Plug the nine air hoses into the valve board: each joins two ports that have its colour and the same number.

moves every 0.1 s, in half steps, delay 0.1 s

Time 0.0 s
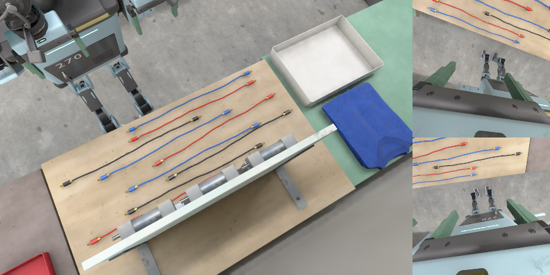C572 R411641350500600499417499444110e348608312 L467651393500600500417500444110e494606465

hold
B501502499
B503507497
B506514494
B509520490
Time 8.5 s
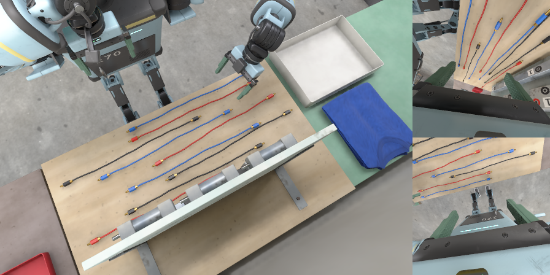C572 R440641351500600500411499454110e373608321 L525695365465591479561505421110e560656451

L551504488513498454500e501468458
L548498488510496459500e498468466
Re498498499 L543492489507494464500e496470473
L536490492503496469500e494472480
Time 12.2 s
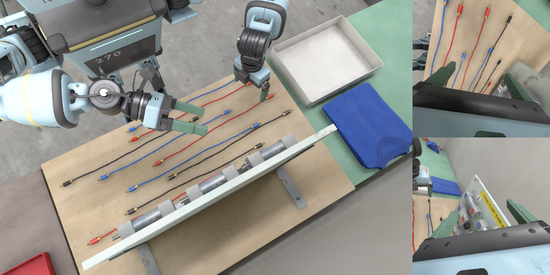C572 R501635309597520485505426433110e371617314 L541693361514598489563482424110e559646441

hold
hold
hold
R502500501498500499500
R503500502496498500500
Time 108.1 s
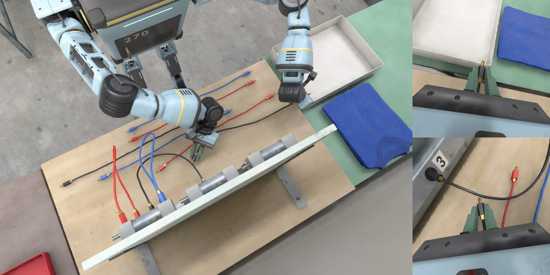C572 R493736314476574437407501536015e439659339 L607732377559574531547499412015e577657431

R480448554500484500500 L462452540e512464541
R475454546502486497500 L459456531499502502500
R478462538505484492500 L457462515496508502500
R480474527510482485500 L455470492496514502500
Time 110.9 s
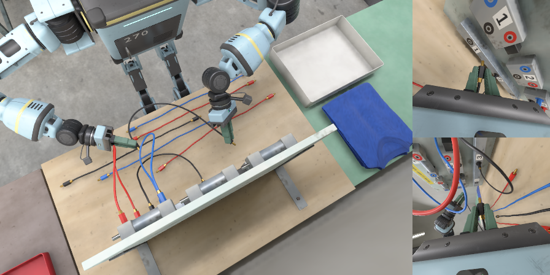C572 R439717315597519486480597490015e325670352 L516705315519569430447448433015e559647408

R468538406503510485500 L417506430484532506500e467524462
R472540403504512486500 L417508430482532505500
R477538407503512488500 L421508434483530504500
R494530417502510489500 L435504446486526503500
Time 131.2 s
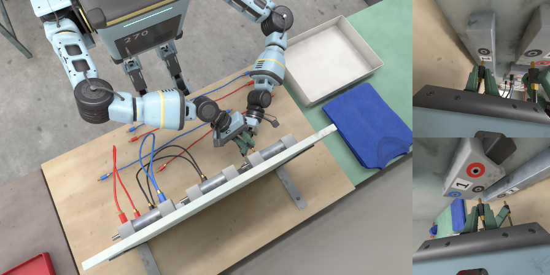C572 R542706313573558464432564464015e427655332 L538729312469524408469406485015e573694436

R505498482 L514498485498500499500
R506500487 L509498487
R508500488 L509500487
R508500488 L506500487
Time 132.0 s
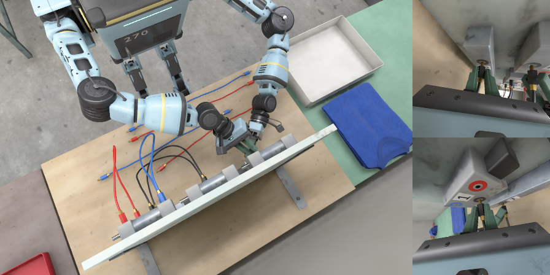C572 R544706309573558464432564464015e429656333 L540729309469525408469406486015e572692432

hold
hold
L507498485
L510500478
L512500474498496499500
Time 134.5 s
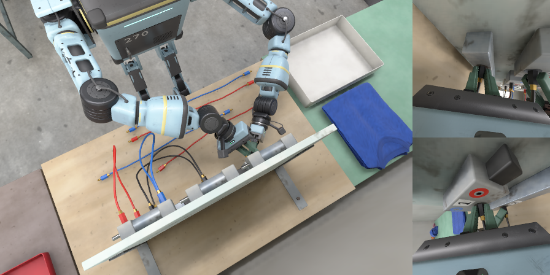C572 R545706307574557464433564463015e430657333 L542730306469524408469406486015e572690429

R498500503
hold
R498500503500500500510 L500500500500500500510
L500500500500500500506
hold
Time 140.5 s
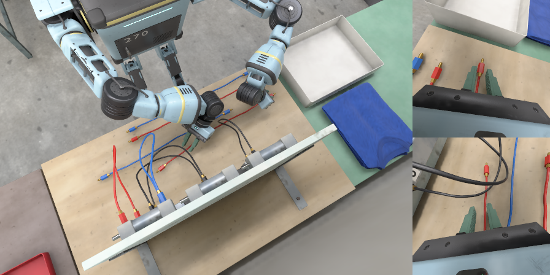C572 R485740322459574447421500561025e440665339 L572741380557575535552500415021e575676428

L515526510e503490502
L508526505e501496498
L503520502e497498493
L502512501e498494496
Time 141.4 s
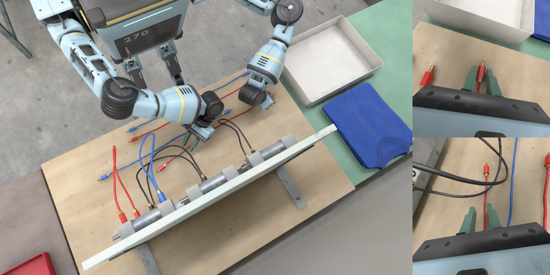C572 R485740322459574447421500561025e440665339 L575747382558574534551500414021e575674428

hold
hold
L502504501500500500479
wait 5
L505500503
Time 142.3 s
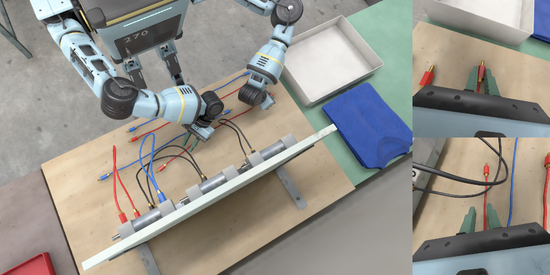C572 R485740322459574447421500561025e440665339 L575747382558574534551500414015e575674427

L510496507e504484505
L519490515e508472510
L526486519e511474519
L535488527
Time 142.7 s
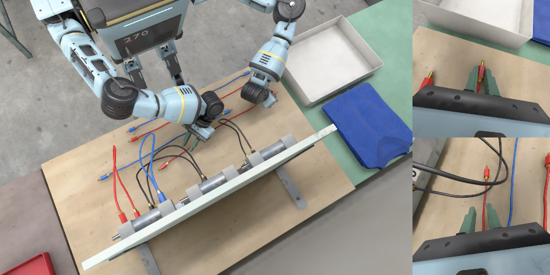C572 R485740322459574447421500561025e440665339 L578745385558574534551500414015e576670430

L546488532
L552492538
L553492536
L548492533499500502500
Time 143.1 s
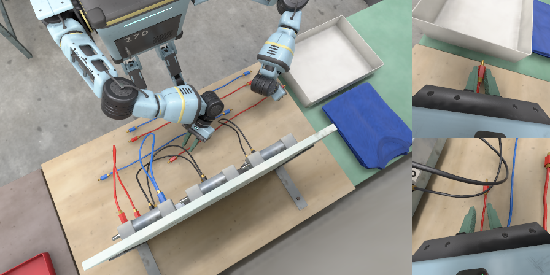C572 R486740322459574447421500561025e440665339 L588743391558574534551500414015e579668437

L543494530
L532496523
L519498515
L508498505
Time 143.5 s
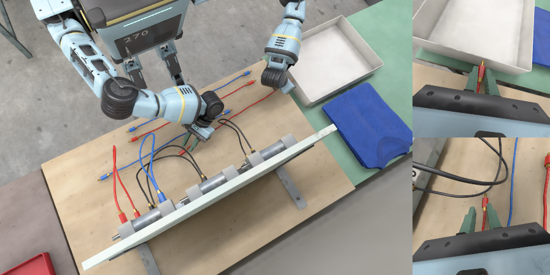C572 R485740322459574447421500561025e440665339 L596742397557575534551500414015e582667446

hold
hold
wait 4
R494504498500502500500
R488508497500504500500
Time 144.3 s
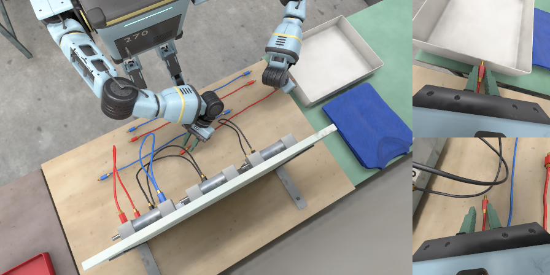C572 R485740322459574447421500562025e439665339 L597742397557574534551500414015e582667447

R483518494500506500500
R482524491
R487528491
R493526493
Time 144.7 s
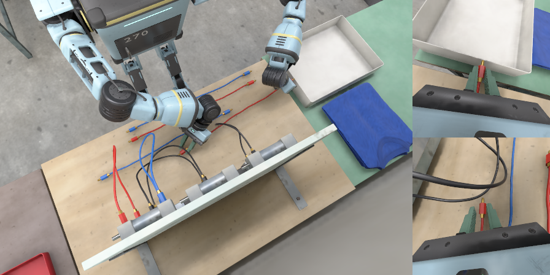C572 R482745320458574448423500564025e438668338 L597742397557574534551500414015e582667447

R498520496
R498514499
hold
hold
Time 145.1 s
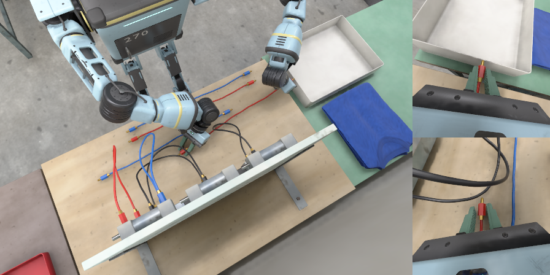C572 R481747320457574448423500564025e438670338 L597742397557574534551500414015e582667447

R500506500
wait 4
R500506500500502500475
hold
hold
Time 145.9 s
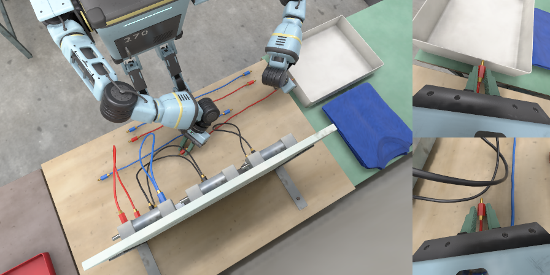C572 R481747320456574448424500564015e438670338 L597742397557574534551500414015e582667447

hold
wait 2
R503496499 L499492502
R501484503 L496480502
R498462511 L492460505
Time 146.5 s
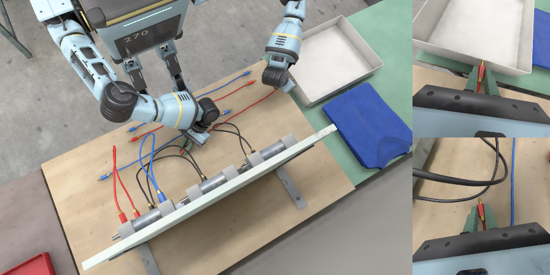C572 R481747320457574448423500564015e438669338 L596741398557574534551500414015e582666448

R497446519 L486448510
R491438528 L483442520
R486444536e492450497 L478446526
R478456548e496446502 L473456538
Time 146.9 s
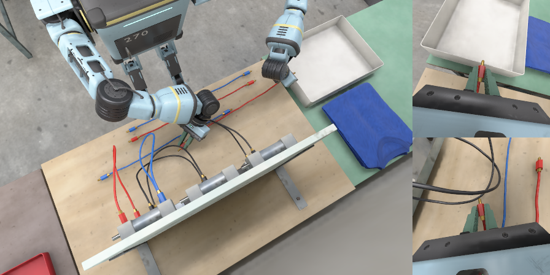C572 R480735325457574448423501564015e436660336 L594729401558574534551499414015e583662454

R474464559e500444507 L468466546
R470472564e502446511 L466474552
R468474568e502456511 L464478555502500501500
R469474563502498501500e505454515 L463478550
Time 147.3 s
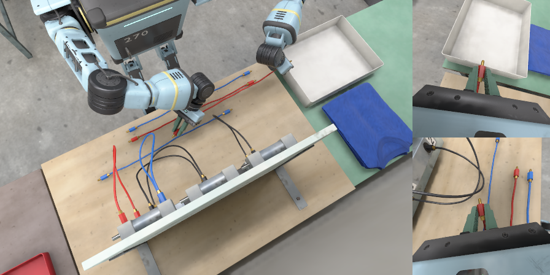C572 R474727338457574448423501564015e436648338 L587722411558574534551499414015e584661464

R472476554501496503500e505458515 L463478538502504501500
R481474533501490503500e501464513 L461474513499510502500
R492470512500484504500e494470506 L460470484497518501500e498474482
R503468485501476506500 L456468450497526501500e495454449
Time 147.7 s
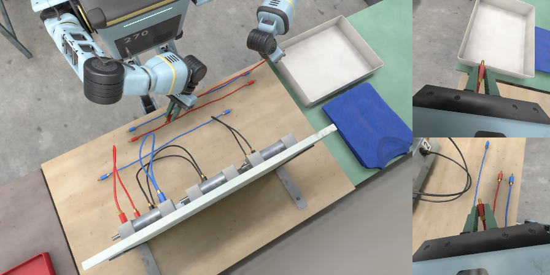C572 R469721347459574446420499559015e436640341 L578716417559575530546499411015e583658466

R511466464502470508500 L455466426496532502500e490440431
R516464453502468508500 L457464415494534501500e487446432
R515468455502466508500 L457466415494536501500e486460441
R518464454500466507500 L457466412493536503500e481466440
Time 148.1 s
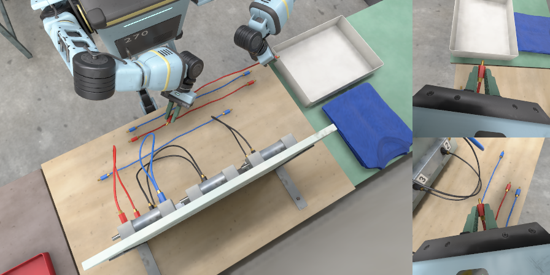C572 R471714340468572439409494540015e431634340 L569709401564576513523497403015e581647451

R516466453500466507500 L456466414493536503500
R516468453500468507500 L456464414494536501500
R516470453500470507500 L457464412494536501500
R516474453500472507500 L457464412494536501500
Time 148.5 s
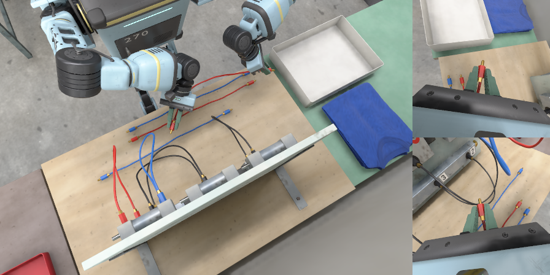C572 R475707330480571432402488516015e424629338 L559701382564577492496493400015e577641440

R518476454501474506500e468496487 L456466414494536501500
R517476456501474506500e468498487 L456466414494536501500
R515476455501474506500 L457464415493536503500
R516478453500474507500 L457464415493538503500
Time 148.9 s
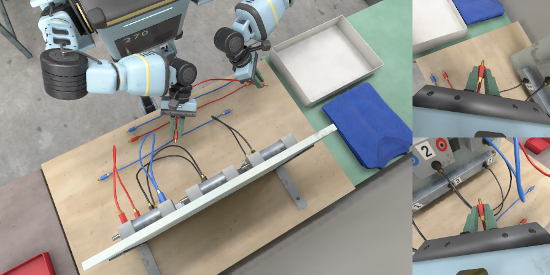C572 R479701320491571430401483496015e417628336 L549694363558577473470489405015e572637431

R517482456501476506500 L457464415494538501500
R516486453500478504500 L457466412494536501500
R516492453500478504500 L455466411494536501500
R516500453500480504500 L456466414494536501500
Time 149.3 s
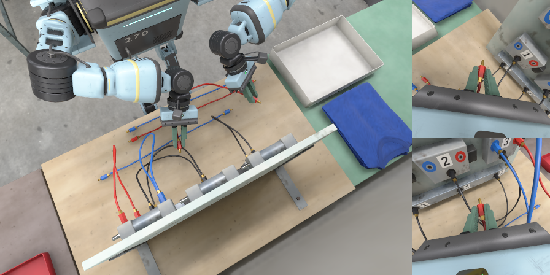C572 R482698309501570429405479478015e412628334 L539686344547576455445485418015e567635424

R518504454500480504500 L456464414493536503500
R517504456501482503500 L457464415493536503500
R515504455501482503500 L457464415494536501500
R514504459502482504500 L458468421494534501500
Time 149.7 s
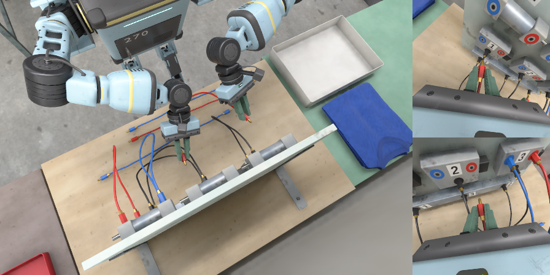C572 R486699300509571430409476465015e410631332 L529678325532574441425482436015e562635416

R512504463501486503500 L464472431494530501500
R510504473499490502500 L475480450496522502500
R508502484499492502500 L485486469497514501500
R504500493 L493494486
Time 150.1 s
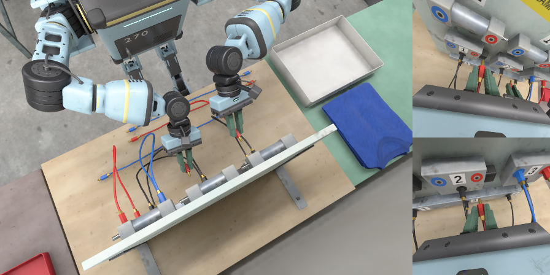C572 R489700292514571431414474456015e409633331 L522673312519573434414480453015e558636411

hold
hold
hold
hold
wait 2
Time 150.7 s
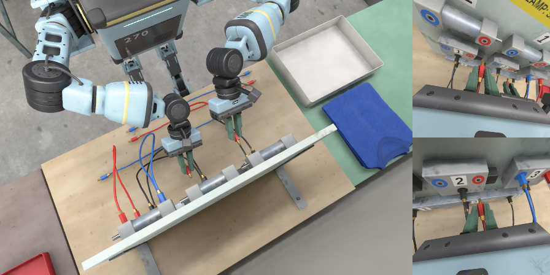C572 R489700292515571431414474455015e409633331 L521673311518573434414480454015e558636411

R502496494 L505496496500502500500
R506492487 L512494489
R509488479502498501500 L519492481497504501500
R510488473 L522490476
R511488472500498500500 L522490476498504499500
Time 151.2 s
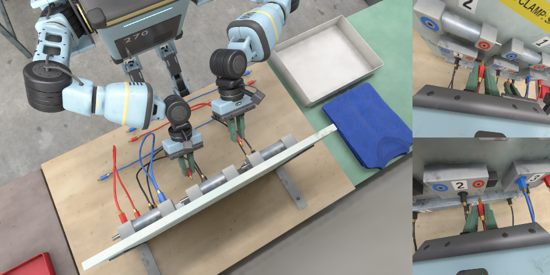C572 R490698288515572432415474454015e409633331 L524671308517572433413479456015e558637411

R510492478 L516492479
R509496482 L511496483
R507498485 L507498485
R506500487 L507500485
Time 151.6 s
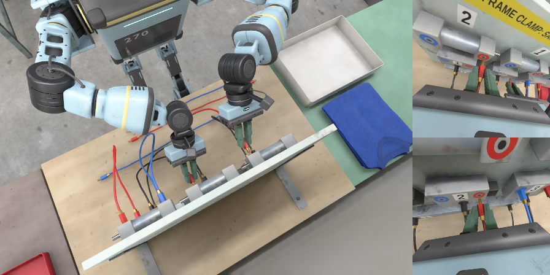C572 R492696284515572432415474454015e411635331 L528670304516572432412479457015e557638409

R506500487 L508500488
R507500490 L505500492
R504498493 L503498492
R504500493 L503498492
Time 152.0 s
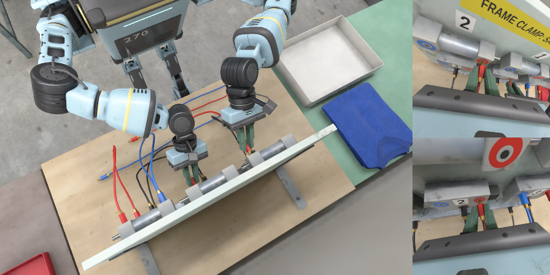C572 R493696282515572432415474454015e412636331 L529670302516572433412479457015e556638408

hold
hold
L507498485
L511498479
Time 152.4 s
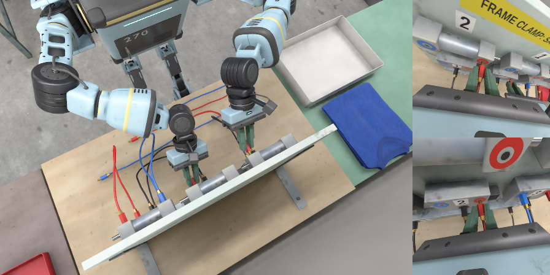C572 R493696282515572432415474454015e412636331 L529670302516573433412480457015e556639408

L512498474496500500500
L512498474494500498500
L515498469492500497500
R504500493 L518500464491500496500
